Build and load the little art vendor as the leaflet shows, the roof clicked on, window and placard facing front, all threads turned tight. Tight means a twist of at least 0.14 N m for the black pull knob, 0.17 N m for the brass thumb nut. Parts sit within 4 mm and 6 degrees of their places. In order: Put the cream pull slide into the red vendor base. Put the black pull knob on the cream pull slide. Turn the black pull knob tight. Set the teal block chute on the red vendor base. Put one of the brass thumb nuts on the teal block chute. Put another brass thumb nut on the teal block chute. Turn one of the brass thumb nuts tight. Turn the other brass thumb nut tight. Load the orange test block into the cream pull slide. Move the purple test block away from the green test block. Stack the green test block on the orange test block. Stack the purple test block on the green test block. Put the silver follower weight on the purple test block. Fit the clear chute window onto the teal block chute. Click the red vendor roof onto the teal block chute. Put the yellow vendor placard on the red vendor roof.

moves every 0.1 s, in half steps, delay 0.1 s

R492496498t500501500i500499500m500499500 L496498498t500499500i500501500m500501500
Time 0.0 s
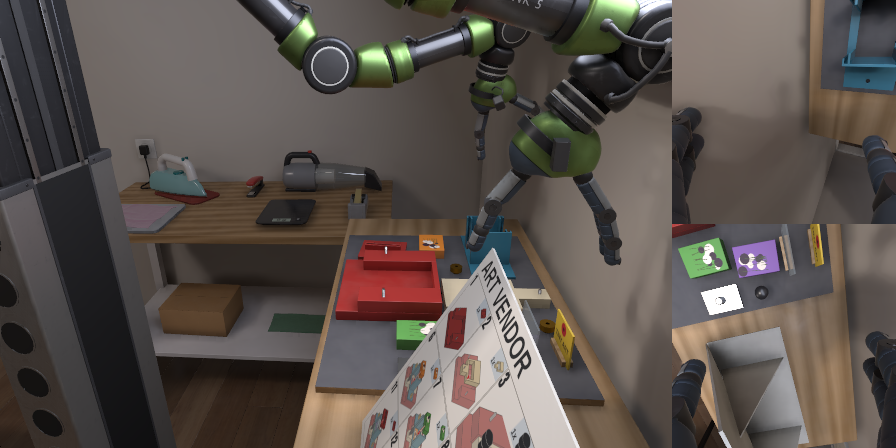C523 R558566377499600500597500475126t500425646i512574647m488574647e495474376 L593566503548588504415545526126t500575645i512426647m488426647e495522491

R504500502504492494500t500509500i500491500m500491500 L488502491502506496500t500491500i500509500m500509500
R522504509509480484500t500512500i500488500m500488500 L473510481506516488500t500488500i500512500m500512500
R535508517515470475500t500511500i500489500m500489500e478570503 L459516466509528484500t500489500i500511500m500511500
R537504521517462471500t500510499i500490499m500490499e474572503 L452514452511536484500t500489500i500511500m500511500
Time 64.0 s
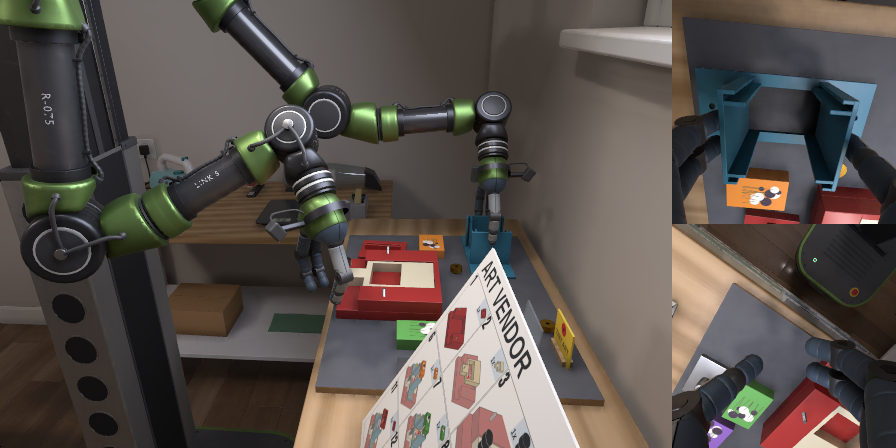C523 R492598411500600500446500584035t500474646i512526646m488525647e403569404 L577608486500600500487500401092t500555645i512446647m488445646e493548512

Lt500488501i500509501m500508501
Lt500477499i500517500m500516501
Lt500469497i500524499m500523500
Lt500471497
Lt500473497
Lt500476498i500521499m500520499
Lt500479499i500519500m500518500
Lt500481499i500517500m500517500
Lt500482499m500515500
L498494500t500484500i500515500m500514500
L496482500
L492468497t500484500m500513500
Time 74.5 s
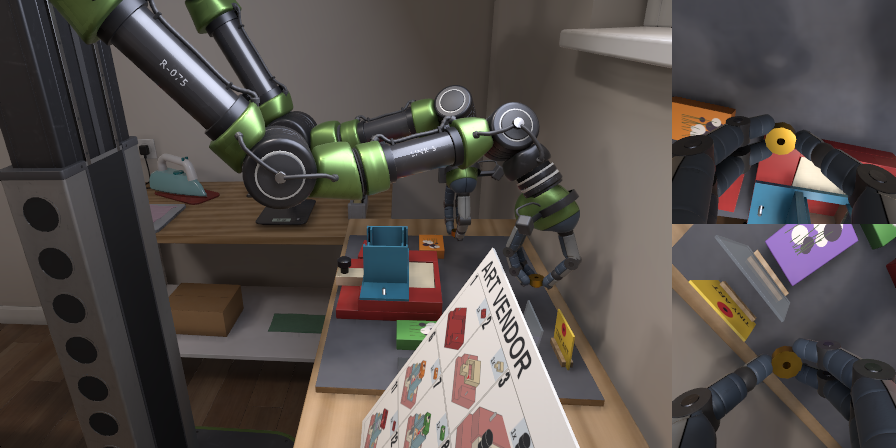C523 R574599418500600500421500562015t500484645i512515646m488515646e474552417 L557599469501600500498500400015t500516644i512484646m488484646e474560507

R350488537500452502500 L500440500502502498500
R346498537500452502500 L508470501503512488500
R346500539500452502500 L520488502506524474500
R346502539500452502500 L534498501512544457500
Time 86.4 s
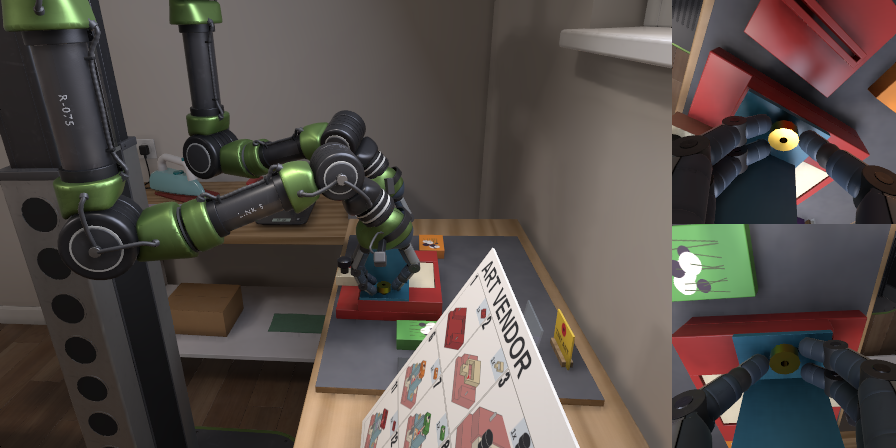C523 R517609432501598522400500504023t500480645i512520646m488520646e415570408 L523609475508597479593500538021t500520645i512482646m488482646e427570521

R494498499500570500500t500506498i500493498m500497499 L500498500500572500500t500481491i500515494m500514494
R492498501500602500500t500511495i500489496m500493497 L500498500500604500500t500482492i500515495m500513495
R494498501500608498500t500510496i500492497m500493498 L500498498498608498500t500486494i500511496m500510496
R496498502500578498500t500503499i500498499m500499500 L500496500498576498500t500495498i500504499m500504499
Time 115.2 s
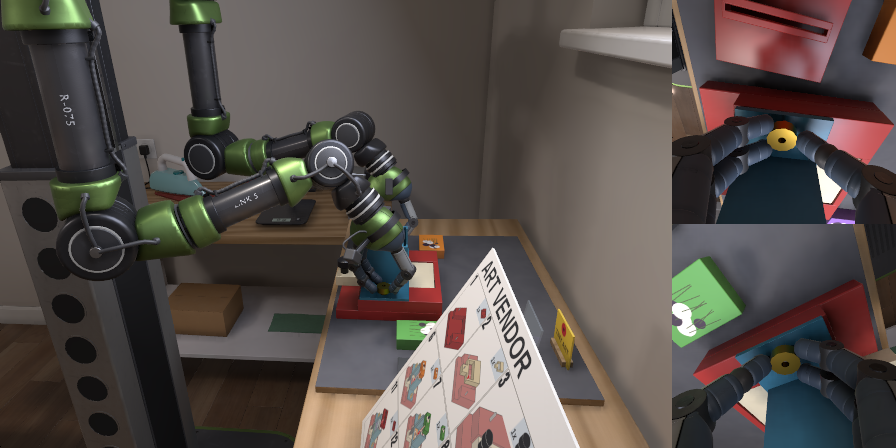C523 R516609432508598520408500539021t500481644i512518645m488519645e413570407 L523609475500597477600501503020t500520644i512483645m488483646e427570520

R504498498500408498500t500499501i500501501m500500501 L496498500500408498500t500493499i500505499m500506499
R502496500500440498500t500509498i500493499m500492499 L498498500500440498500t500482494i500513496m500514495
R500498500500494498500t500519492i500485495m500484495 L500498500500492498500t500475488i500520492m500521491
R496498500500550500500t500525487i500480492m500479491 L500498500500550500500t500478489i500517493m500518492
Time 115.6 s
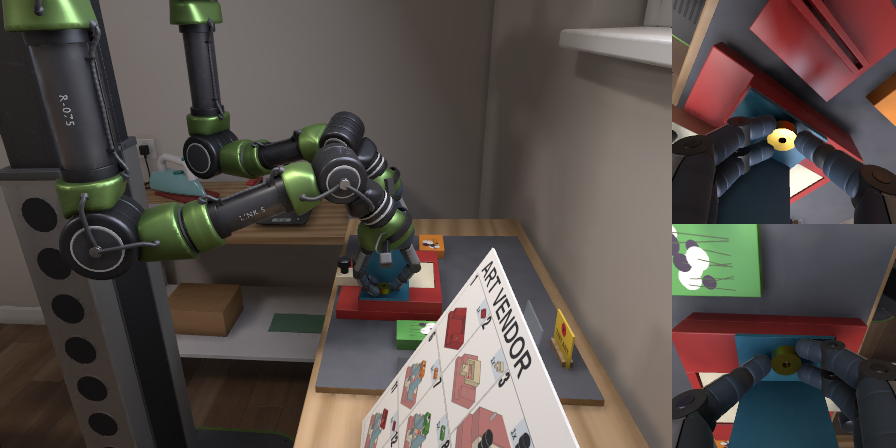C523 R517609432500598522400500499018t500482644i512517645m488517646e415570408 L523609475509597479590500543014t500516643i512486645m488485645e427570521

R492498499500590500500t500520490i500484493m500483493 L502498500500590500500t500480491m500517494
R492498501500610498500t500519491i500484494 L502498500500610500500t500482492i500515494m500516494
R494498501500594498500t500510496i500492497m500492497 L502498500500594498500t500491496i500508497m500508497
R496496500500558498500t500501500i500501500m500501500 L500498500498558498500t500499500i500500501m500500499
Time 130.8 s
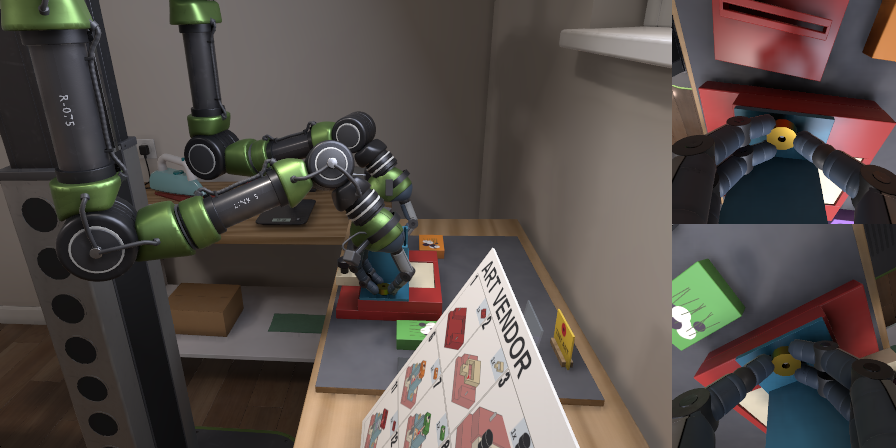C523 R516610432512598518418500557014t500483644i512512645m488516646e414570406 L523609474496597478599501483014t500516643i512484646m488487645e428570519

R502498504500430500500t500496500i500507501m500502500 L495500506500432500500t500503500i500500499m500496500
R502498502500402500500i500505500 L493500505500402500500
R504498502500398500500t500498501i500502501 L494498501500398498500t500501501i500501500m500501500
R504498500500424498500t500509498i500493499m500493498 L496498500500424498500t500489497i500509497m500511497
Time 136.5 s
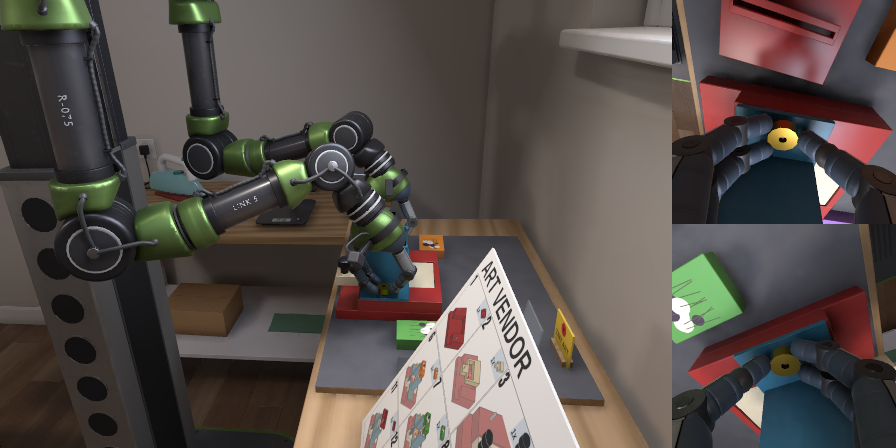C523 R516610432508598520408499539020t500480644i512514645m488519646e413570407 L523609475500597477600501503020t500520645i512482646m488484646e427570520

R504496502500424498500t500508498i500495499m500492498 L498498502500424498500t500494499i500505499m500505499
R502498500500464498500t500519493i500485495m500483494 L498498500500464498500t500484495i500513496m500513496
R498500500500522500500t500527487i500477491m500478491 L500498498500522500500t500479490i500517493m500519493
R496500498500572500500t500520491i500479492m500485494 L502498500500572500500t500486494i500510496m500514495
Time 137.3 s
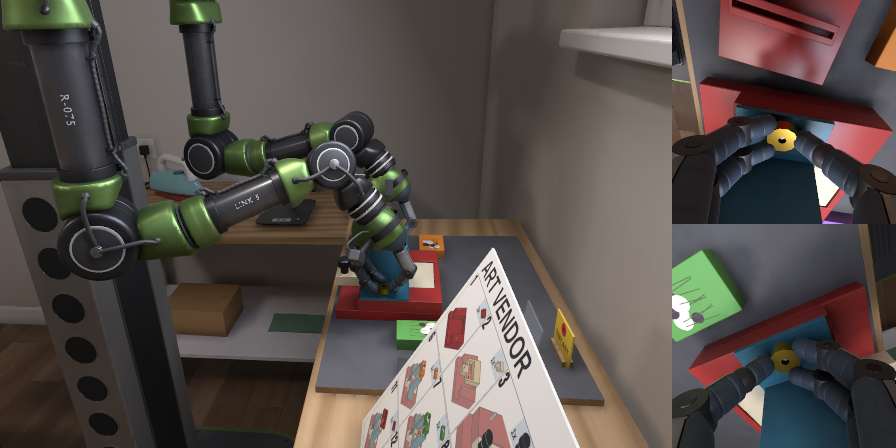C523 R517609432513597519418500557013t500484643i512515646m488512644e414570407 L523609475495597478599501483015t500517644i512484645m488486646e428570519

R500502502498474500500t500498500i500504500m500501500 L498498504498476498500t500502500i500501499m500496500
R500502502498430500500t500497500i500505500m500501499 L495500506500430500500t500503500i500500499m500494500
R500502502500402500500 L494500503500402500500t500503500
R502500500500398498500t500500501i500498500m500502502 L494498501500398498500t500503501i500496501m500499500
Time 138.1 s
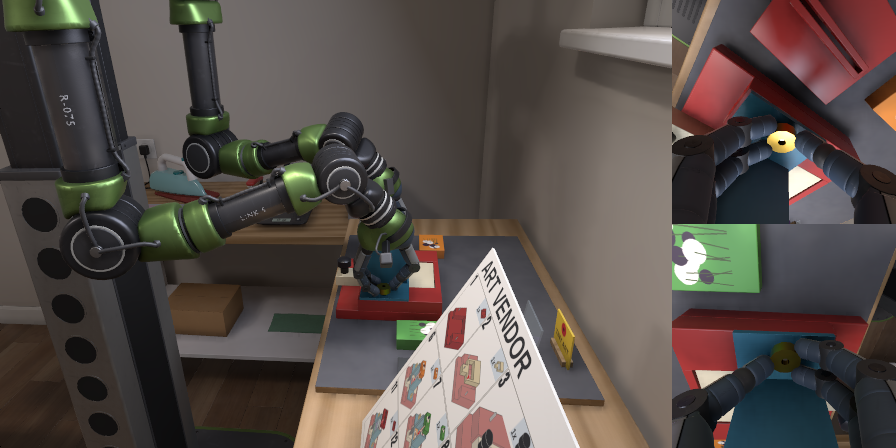C523 R517610433500597522400500503014t500484643i512517645m488512644e415570408 L523610476509597479592500539015t500517644i512486645m488483646e427570521

R496498498500604500500m500485494 L504498498500604500500t500484493i500510496m500514494
R494498495500610498500t500515494i500485495m500492497 L504498498500608498500t500484493m500514495
R494500495498580498500t500505498i500495498m500500501 L502498498498576498500t500496498i500502499m500503499
R496500496498536498500t500500499i500501500m500505502 L500498500498532498500t500503501i500497501m500497501
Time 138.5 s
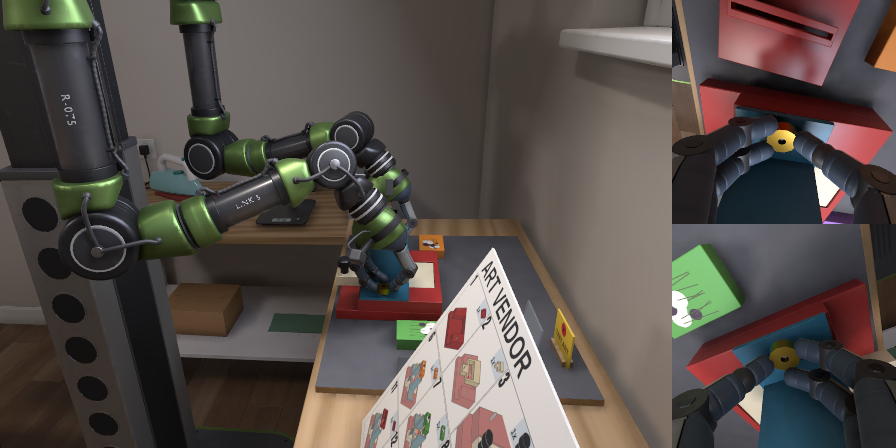C523 R517609433511597520415499552012t500483643i512516646m488507643e414570407 L523609475496597478599501488014t500516643i512486645m488485645e428570520

R496502498498476500500t500498500i500503500m500505501 L498500504500474498500t500504501i500497500m500496500
R498504498498432500500t500498500i500503500m500505501 L494500503500430500500t500504501i500497500m500496500
R498502498498402500500 L494500501500402500500i500498500
R500500498500398498500t500495502i500498501m500506503 L494498499500398498500t500499502i500500502m500502501
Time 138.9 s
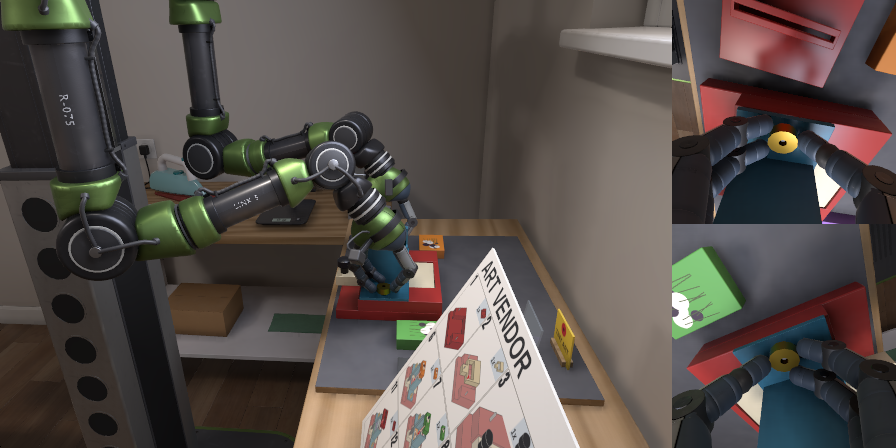C523 R517609433508598521408500538018t500480643i512519646m488512643e413570407 L523610475500597477600501504022t500520644i512482645m488481646e427570520

R502498498500424498500t500506499i500494499m500498501 L498496498500424498500t500497500i500502501m500503500
R502498498500464498500t500517494i500486495m500489496 L498498498500464498500t500485495i500510497m500512497
R498500500500524500500t500526487i500480491m500480491 L500500498500524500500t500476488i500518492m500519492
R496500500500572500500t500520491i500482493m500483493 L502500500500572500500t500479489i500516493m500517493
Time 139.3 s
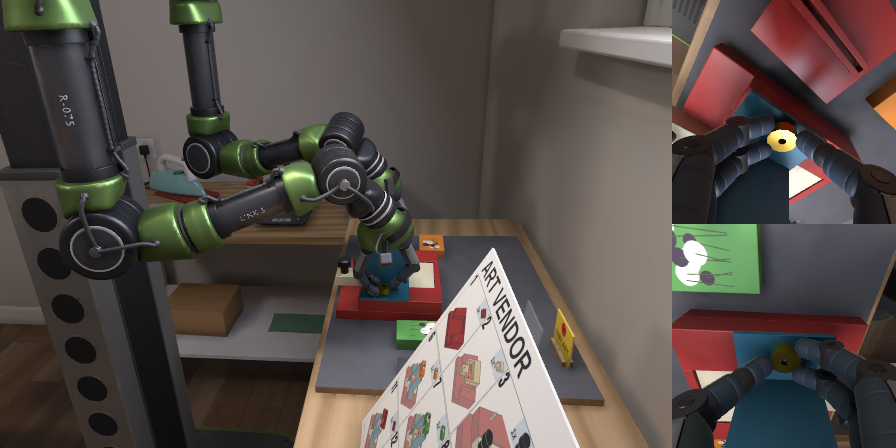C523 R517610433500597522400500500015t500484643i512517646m488513645e415570408 L523610475509597479591500542016t500517644i512485645m488484646e427570521

R494498499500604500500t500514495i500485495m500487495 L502498500500604500500t500481491i500514495m500515494
R494498497500608498500i500486495 L502496498498608498500t500483493i500511497m500514495
R494498495498580498500t500515494i500485495m500493498 L502496500498580496500t500484494m500513495
R497500494498544498500i500486495m500496499 Lt500485495m500511496
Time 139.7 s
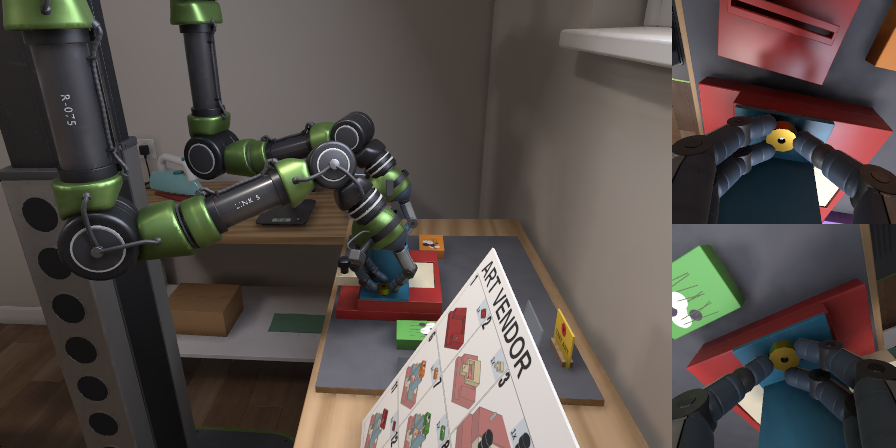C523 R517609433511597520415500552012t500483644i512516645m488508643e414570407 L523610475496597477599501488013t500516643i512485646m488486645e428570520

Rt500514494i500488496m500495499 Lt500487496i500514495m500508497
R498502498t500511496i500490496m500495498 Lt500489496i500512495m500507497
Rt500508498i500491497m500495499 Lt500491497i500509497m500505498
Rt500505498i500493498m500497499 Lt500494498i500506498m500503499
R498504500498498502500t500502499i500498499m500499499 L498500504502502500500t500498499i500502499m500501499
R498504500498492502500t500500499i500501500m500501500 L498500504504498500500t500501500i500499500m500499500
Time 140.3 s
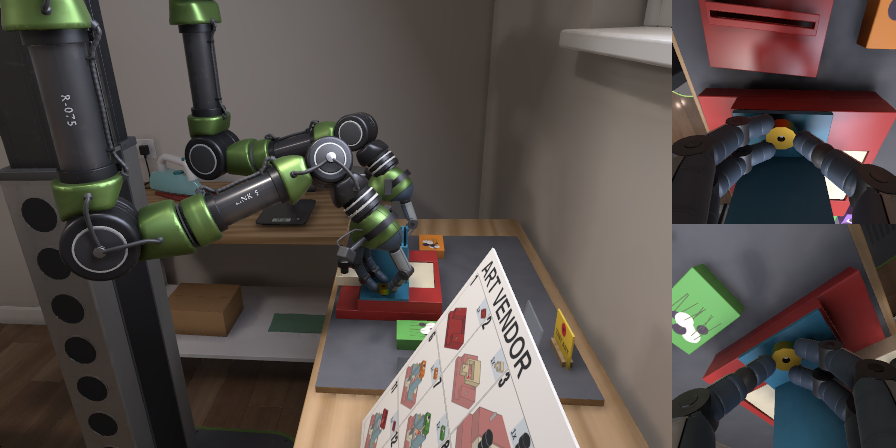C523 R517609432515597518422501562012t500485643i512517646m488510645e414570407 L523609475495597477598500478014t500516644i512484646m488486646e429570519

R498504502492462503500t500498500i500502500m500502500 L498500504508484501500t500502500i500498500m500498500
R498504502486430505500t500497500i500503500m500503501 L498500504514468499500t500503500i500497500m500497500
R498504502481404506500t500497500i500503500m500504501 L496502502516458497500t500504500i500496500m500496500
R498504502481400506500t500495502i500501500m500502503 L496500502518456498500t500499501i500504500m500498501
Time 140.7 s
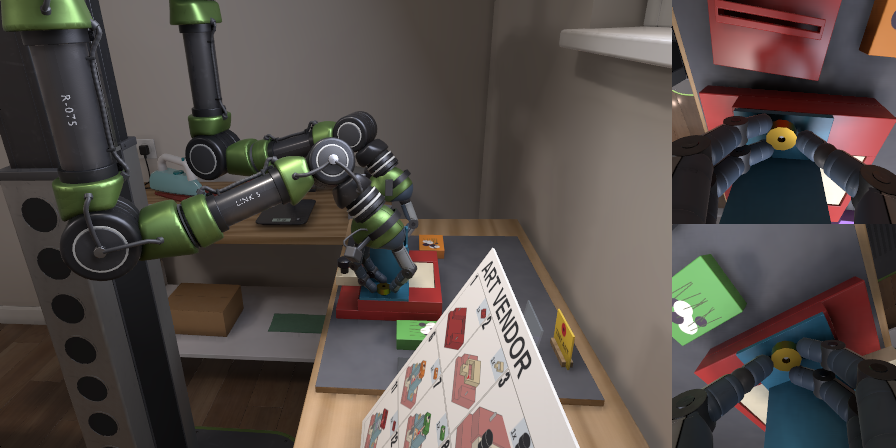C523 R517609433510598516412501547016t500482643i512519646m488511644e415570407 L523609475496598481599501486019t500519644i512481646m488484646e429570519

R500502500488426505500t500509498i500490497m500495499 L498500500512466497500i500504500m500498501
R500502498494458501500t500523490i500479492m500484493 L498500498508480499500
R500500498498486500500t500533482i500472487m500475487 L498500498t500497500i500504500
R498498498500498500500t500528484 L498498500502502500500t500501500i500500501
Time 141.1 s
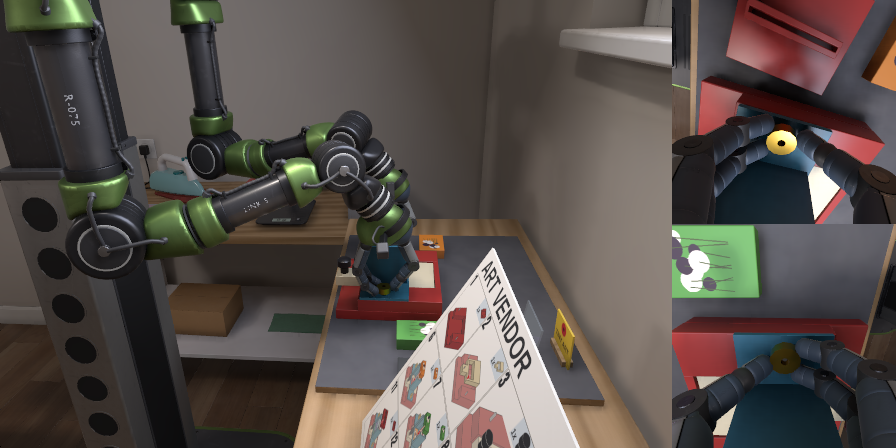C523 R517610433500599510400500502014t500484643i512517646m488512645e416570408 L523610475501599489600500508019t500518645i512484646m488481647e430570519

R498498498500504500500t500528484i500472487m500476488 L498498500500506500500t500488495i500509496m500511496
R498498498500508500500m500477488 L498500500500508500500t500475487i500519491m500521491
R498498496500516498500 L498500498500518500500t500467480i500526486m500528487
R498498496500528498500 L498498498500528500500i500524488
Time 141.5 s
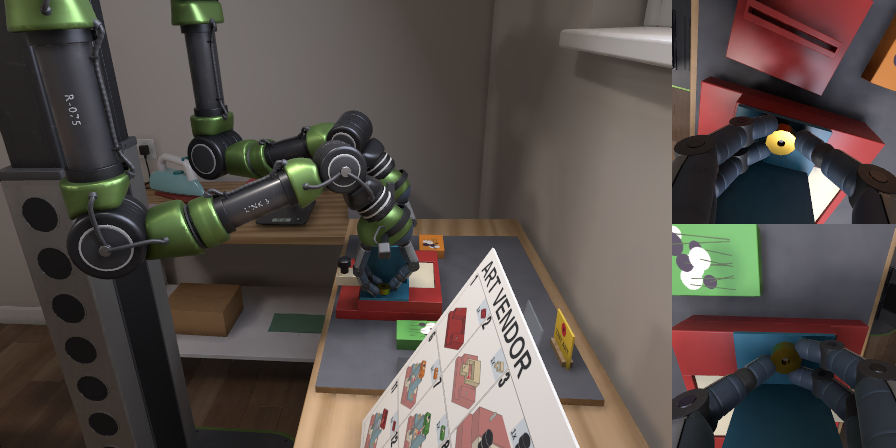C523 R517610433500599510400500504012t500485642i512517645m488510644e417570408 L523610475500599489600500505013t500515644i512487645m488483646e430570519

R498498496500538498500 L498496498500538500500
R497498494498542500500m500482491 L498496498500542498500
R497496494498532500500 L498496500500532498500
Lt500470483
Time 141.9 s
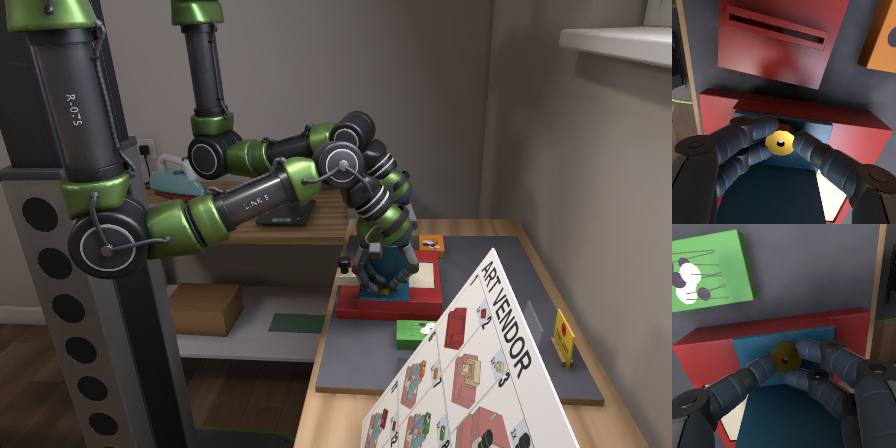C523 R517610433502599510402500521009t500485642i512517645m488506643e417570408 L523610475498599490599501487012t500515643i512487645m488484645e430570519

hold
L498496500500504498500
Ri500471487m500484492
hold
Rt500521489i500478490m500488494 Lt500477488i500519492m500520492
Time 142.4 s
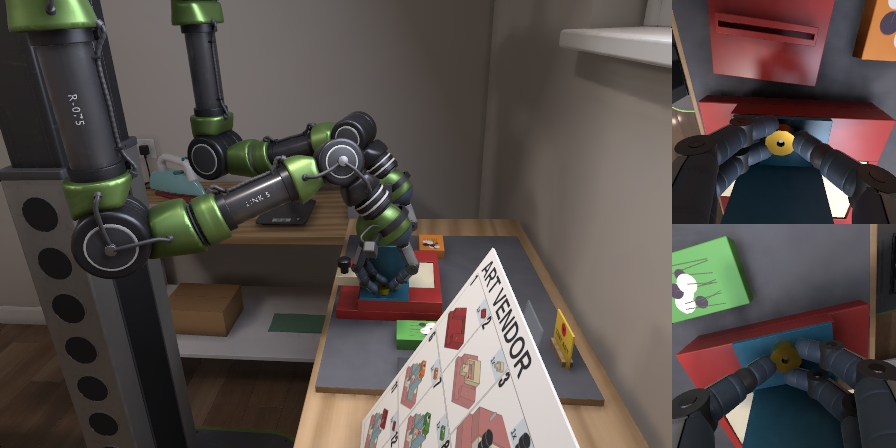C523 R517610433503600510404500528009t500485642i512517646m488506644e417570408 L523610475498599489598500480012t500515643i512487645m488484645e430570519

R497498494t500508497i500492497m500496498 Lt500492497i500507498m500507498
Rt500499500i500501500m500501500 Lt500501500i500499500m500499500
Rt500498500i500502500m500502500 Lt500502500i500498500m500498500
Rt500497500i500503500m500502500 L498498500500502500500t500503500i500497500m500497500
Rt500497500i500504500m500503500 Lt500503500i500497500m500497500
Rt500493501i500505500m500513501 Lt500506501i500493500m500495500
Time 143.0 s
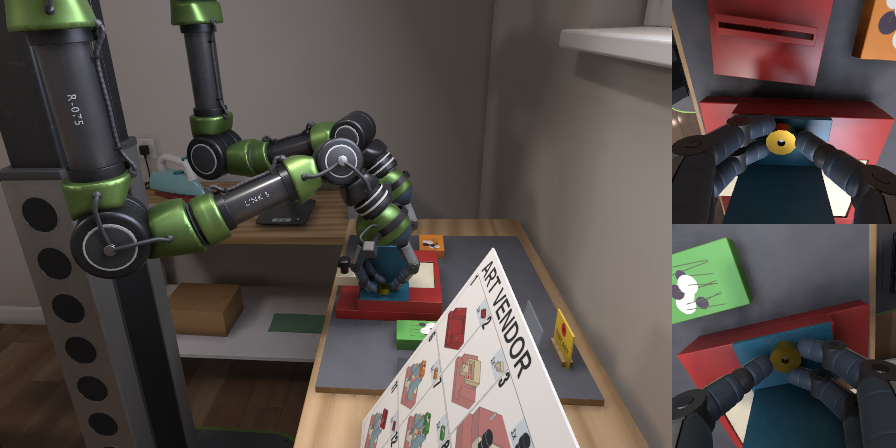C523 R517610433503599510404500528015t500482643i512519646m488509644e417570408 L523610475498599490598500480018t500518644i512484646m488481646e430570519

Rt500493502m500517502
Rt500496502i500502500m500518502 Lt500504501i500494500
Ri500501501m500510502 Lt500503501i500497501
R498496500t500500501m500502501 L498496500i500498501
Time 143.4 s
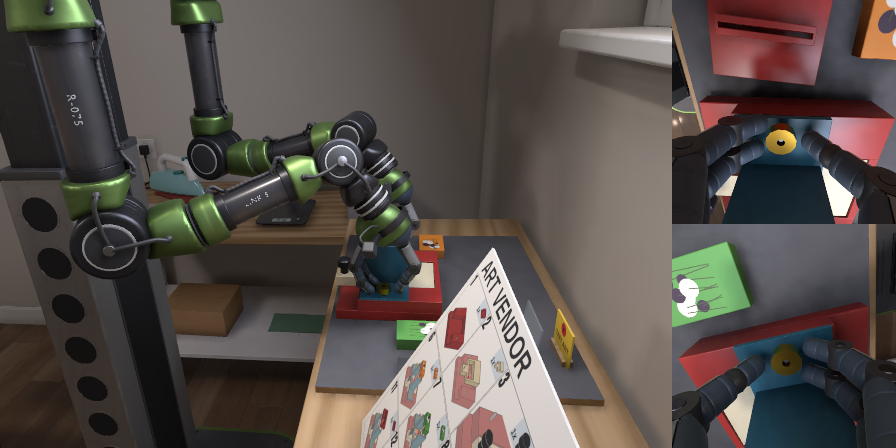C523 R517610432503600509404500529031t500475644i512524646m488523646e417570408 L523610475498599490598500479029t500523645i512478646m488476646e430570519

R498486502m500498500 L498482500
R496472498500502500500t500494500i500506500m500502500 L502464502500496500500t500505500i500495500m500495500
R481454486498504500500t500486500i500514500m500512500 L515454513502470500500t500513500i500487500m500487500
R461442466496510502500t500483500i500516500m500515500 L532456527504440500500t500521500i500479500m500479500
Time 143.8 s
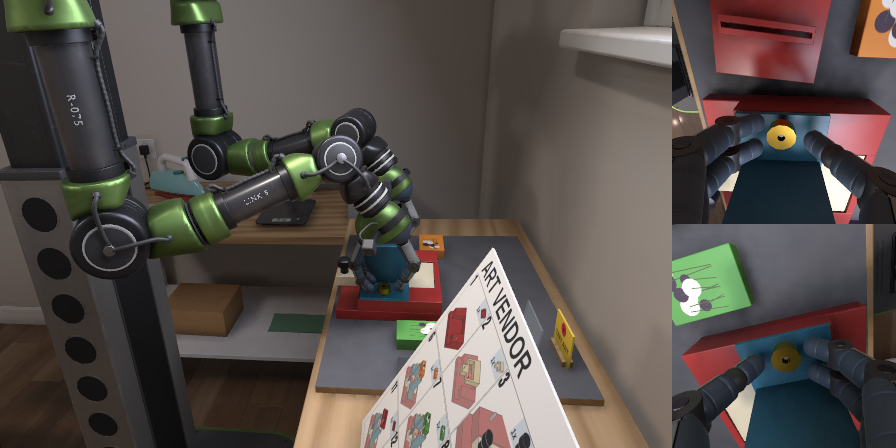C523 R517608433503600509404500529034t500474645i512525647m488526647e417570408 L523607475498599490598500480033t500526645i512475647m488475646e430570519

R431450444494516503500 L547474540506410501500t500526500i500474500m500475500
R412466424490520503500 L558490547508394501500t500521500i500479500m500479500
R403480419490522505500m500503500 L562504550508386501500
R409486422490520505500 L564508550508384503500
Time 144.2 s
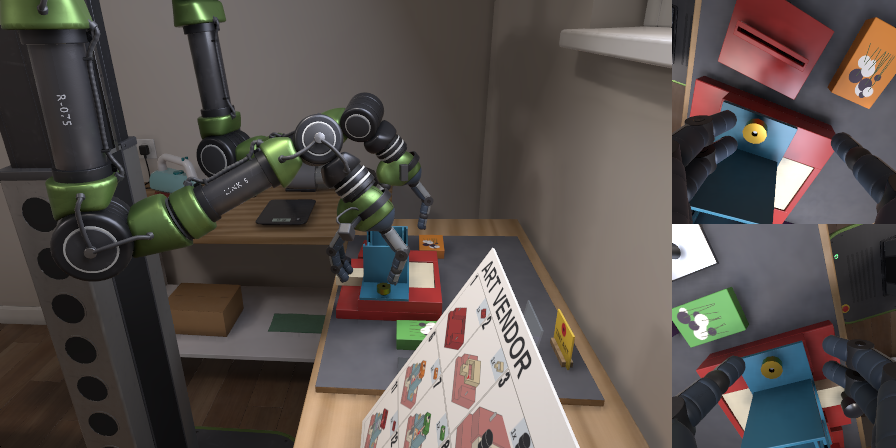C523 R508600424503600506407500536065t500458645i512540647m488540647e410570406 L531602481501600492597501524084t500552646i512450647m488450647e437570516

R429488440492516505500i500501500 L564510552508384505500
R451492460494512503500 L566512552508386505500
R476496480 L564518550507390507500
L556528545506400505500
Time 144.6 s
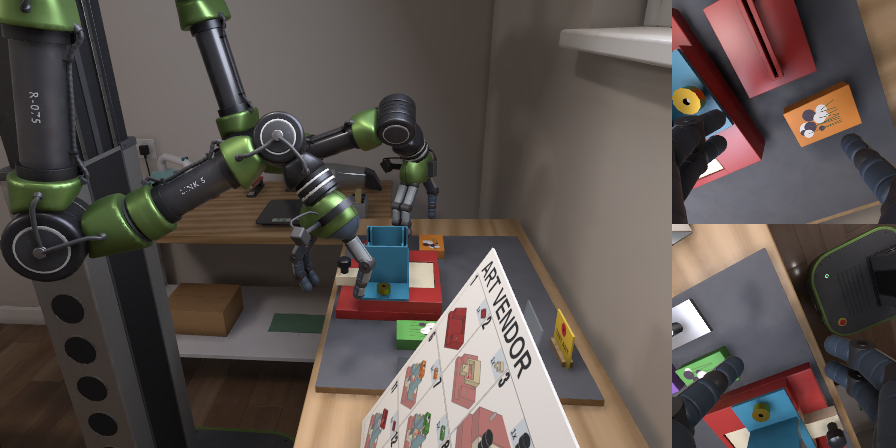C523 R494598412500600501411500547067t500458645i512541647m488541647e397567404 L543604491502600497552501585095t500557646i512445647m488445647e457566508

L537538531504430504500
L517544518
R496498502 L501532506
hold
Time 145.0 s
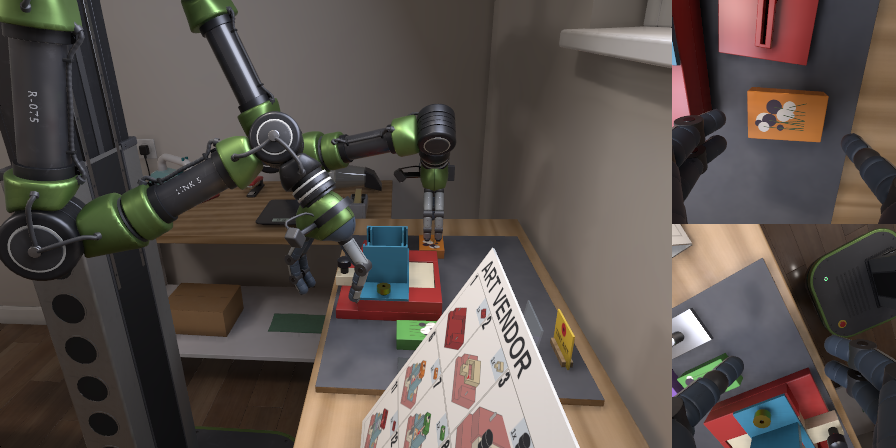C523 R494598412500600500412500547067t500458645i512541647m488541647e396567404 L550610496500600500517500599095t500557645i512445647m488445647e465564507

hold
hold
L500500500
hold
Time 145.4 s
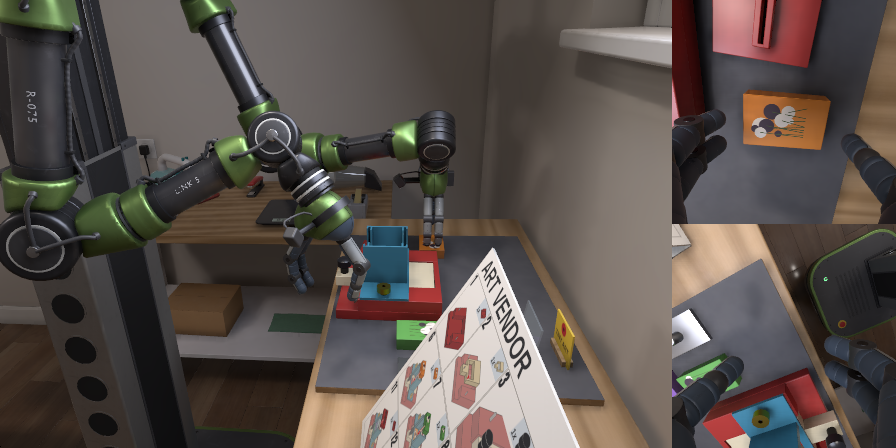C523 R493598412500600500412500547067t500458645i512541647m488541647e396567404 L549612496500600500516500599095t500557646i512445647m488445647e465564507

hold
L498512500
L498528500
L498540502500498500500
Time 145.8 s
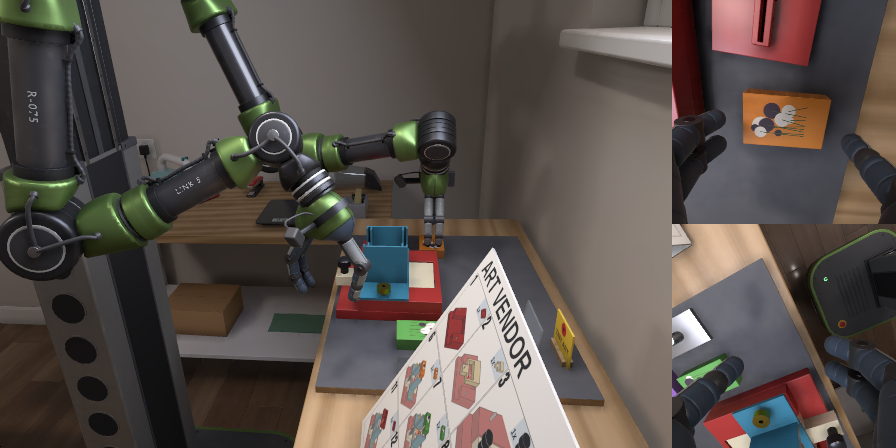C523 R493598412500600500412500547067t500458645i512541647m488541647e396567404 L550613496500600500516500599095t500557646i512445647m488445647e465564507

L498540502
L500528502
hold
hold
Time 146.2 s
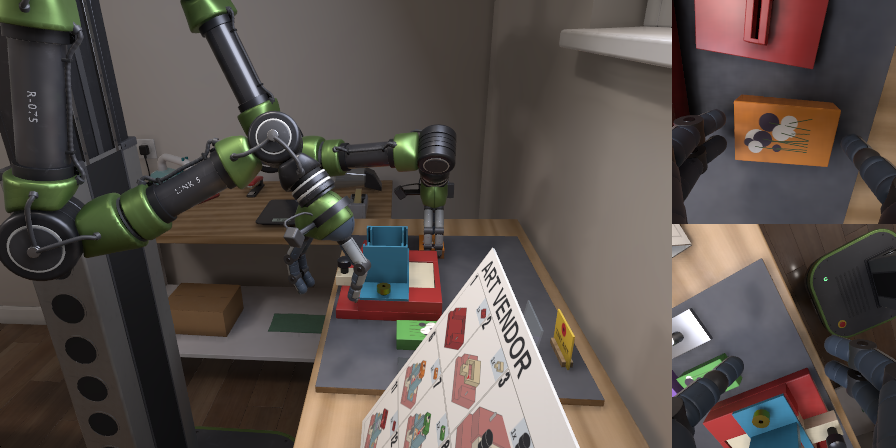C523 R493598412500600500412500547067t500458645i512541647m488541647e396567404 L550620496500600500515500599095t500557646i512445647m488445647e465564507

Lt500496500i500503500m500504500
Lt500495500i500509500m500505500
Lt500495500i500509500m500505500
Lt500495500i500504500m500505500
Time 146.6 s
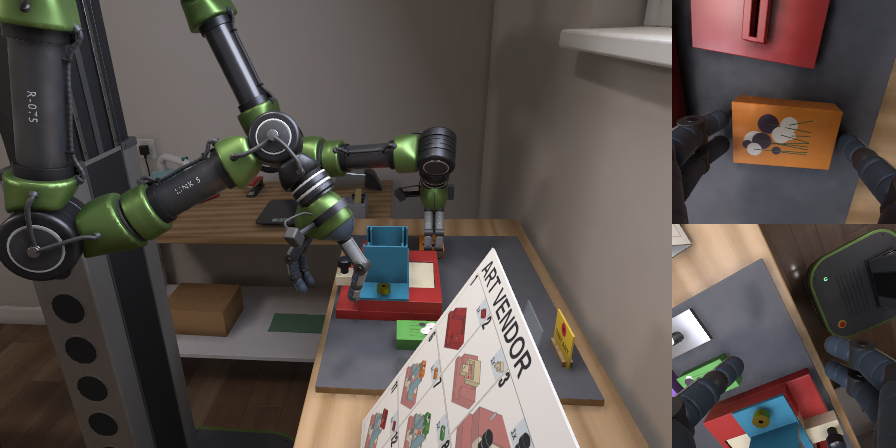C523 R493598412500600500412500547067t500458645i512541647m488541647e396567404 L550620496500600500515500599087t500553645i512450647m488448647e465564507

Lt500495500i500503500m500505500
Lt500499500i500501500m500501500
Lt500493500i500506500m500505500
Lt500486499i500512499m500510500
Lt500481499i500515499m500514500
Lt500483499
